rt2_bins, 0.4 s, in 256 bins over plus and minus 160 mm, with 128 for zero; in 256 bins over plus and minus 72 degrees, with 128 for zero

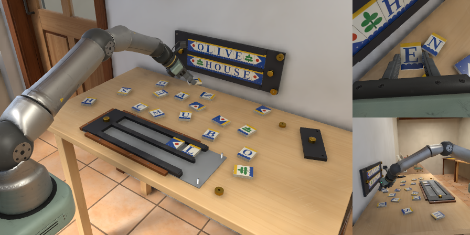R 850 8 924, 53 -47 -70, -66 -75 0, 44. Base. Camera -205 -672 1512, 69 50 -53, 59 -81 0

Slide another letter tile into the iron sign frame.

0 65 77 131 128 128 144 177 128 128 128
